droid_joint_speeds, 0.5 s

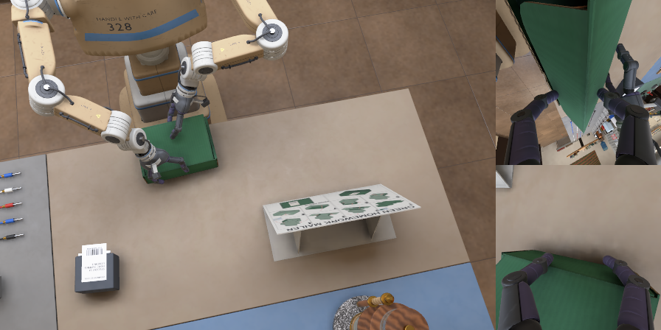R joints 89 6 -110 70 -45 -2 -117, 513 -28 69, 28 34 -90, 9 -94 -33, 79, tips 0 -48 146, 0 47 147. L joints 88 20 -94 118 -57 -28 -7, 377 9 148, 33 -48 -81, 93 -1 38, 61, tips 0 38 146, 0 -39 146. Torso joints 482. Base. Camera 1034 74 1545, -31 10 -94, 26 96 1

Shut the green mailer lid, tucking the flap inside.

[0.00, 0.00, 0.00, 0.00, 0.00, 0.00, 0.00, 0.37, 0.000, 0.000, 0.000, 0.000, 0.000, 0.000, -0.22, 0.05, -0.12, 0.10, 0.24, -0.44, -0.29, 0.68, 0.000, -0.011, -0.002, 0.000, 0.016, -0.003, 0.000, 0.000, 0.000, 0.000]
